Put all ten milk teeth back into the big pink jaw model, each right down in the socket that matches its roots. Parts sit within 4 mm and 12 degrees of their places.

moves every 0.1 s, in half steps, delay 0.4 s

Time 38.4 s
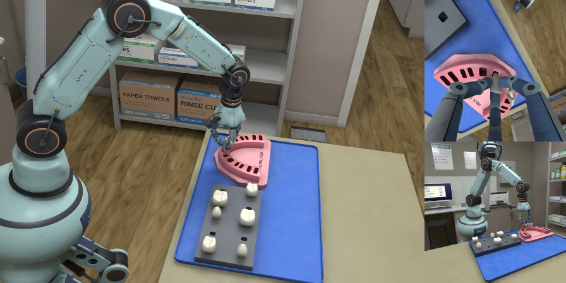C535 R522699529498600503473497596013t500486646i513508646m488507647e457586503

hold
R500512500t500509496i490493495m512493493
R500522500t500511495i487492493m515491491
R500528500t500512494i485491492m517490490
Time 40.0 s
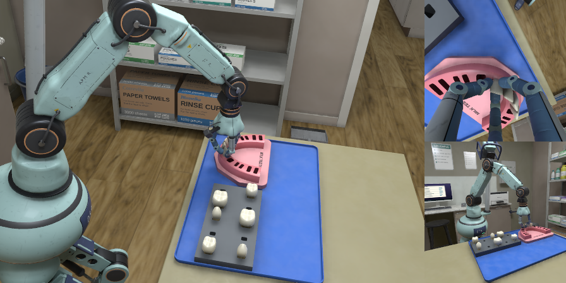C535 R523706529499600503473497596011t500487645i513507645m489507646e460589504

R498472499500502500500t500483500i515509500m483510500
R499460497500510500500t500487501i510506501m487507501
R501456489500518500500m493504501
R503462466498528499500
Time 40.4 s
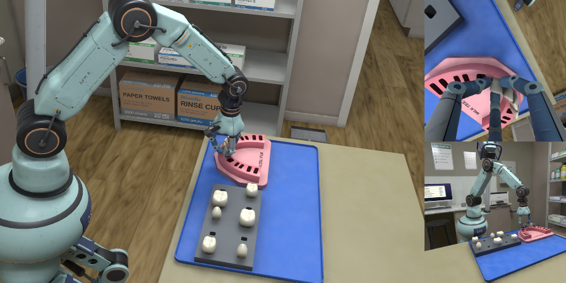C535 R523706529498600503473497596018t500483646i516509646m486508646e460589504

R505470440497534501500
R506480420499536502500
R509484406499536502500
R507490401499536502500
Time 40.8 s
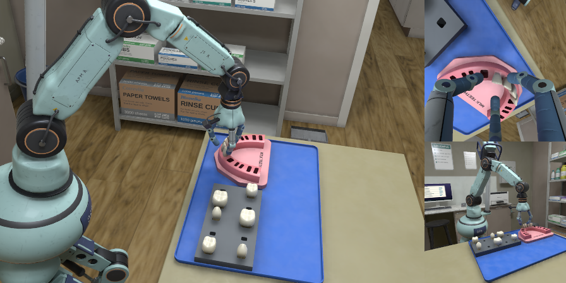C535 R523697527499600503483497598047t500469647i527516646m472516647e457585502

R507494401498536499500
R507496401498536499500
R508498399497536501500
R507500401497536501500
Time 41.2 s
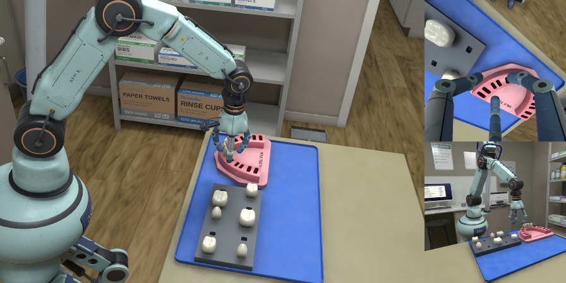C535 R524693509499600502510498599048t500468647i527516647m472516647e454582496

R507502401497536501500
R508502399498536499500
R508502402498536499500
R507502401497536501500
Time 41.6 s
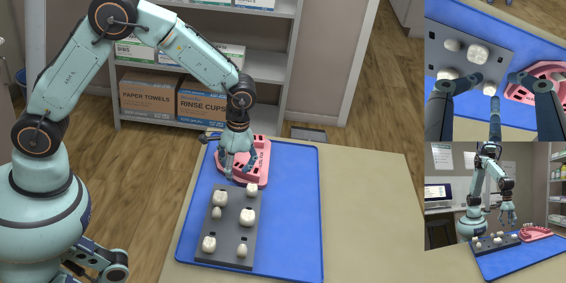C535 R526692488499600502536498593048t500468647i527516647m472516647e454581488

R507504401497536501500
R507508401498536499500
R508512403498536499500
R508516408498536499500
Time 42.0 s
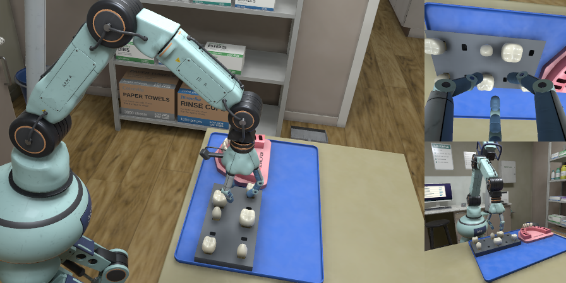C535 R528693466500600502560499580048t500468647i527516647m472516647e456583481

R505520418498536499500
R503524444498530499500
R503524468498522499500
R503514486498512499500
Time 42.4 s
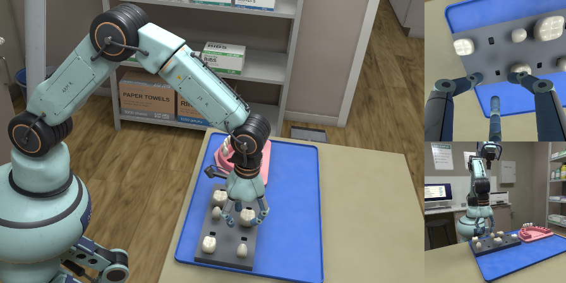C535 R530695445500600501580500560048t500468647i527516647m472516647e459587472

R500506496
hold
hold
R501510503499502502500t500506500i496498500m505497500
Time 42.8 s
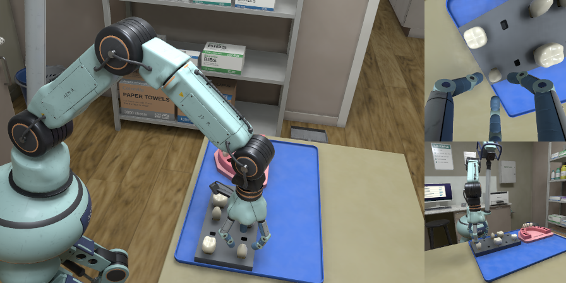C535 R530699434500600500590500543048t500468647i527516647m472516647e463591466

R500520504499504502500
R501528503499504502500t500506500i496498500m505497500
R499532502t500506500i496497500m505497500
R500530500500502500500t500505500i496497500m505497500
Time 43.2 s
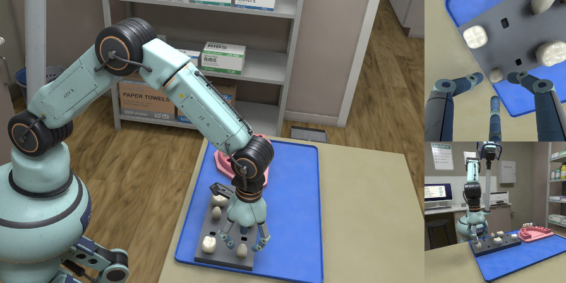C535 R530700434500600500591500542047t500468647i527516647m472516647e463592466

R500524500t500506500i496497500m505497500
R500512500t500506500i495498500m505497500
Rt500506500i495498500m505497500
Rt500500499i495498500m501499500
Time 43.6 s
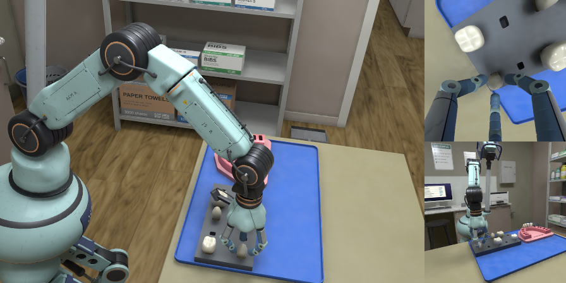C535 R530706434499600499592501540033t500477647i522513647m478512647e465594465

R500502500t500503498i497498498m505497497
Rt500507497i493496496m509495495
Rt500509496i491495495m512494494
Rt500507497i493496497m509495496
hold
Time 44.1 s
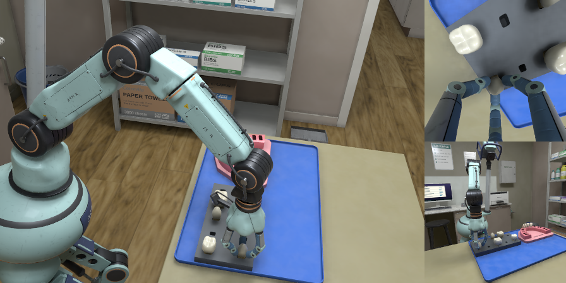C535 R530708434499600499592501540024t500482647i518511647m482510648e467595465

R500498500
R500490500m508494496
R500480500
R500474500
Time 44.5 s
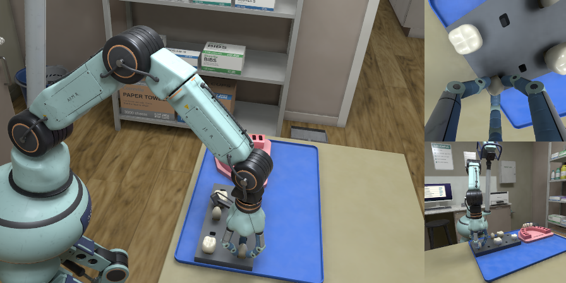C535 R530708434499600499592501540022t500483646i517510646m483510647e467595465

R500470500
R500462504500504500500
R500456513500510500500
R501452538502514501500
